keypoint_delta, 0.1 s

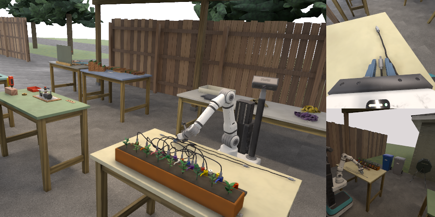R 152 791 1767, -48 65 59, 78 1 63, 25. Base. Camera 816, 2 29 96, 100 -6 0

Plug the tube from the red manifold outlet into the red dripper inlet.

R499511501500499500500499500
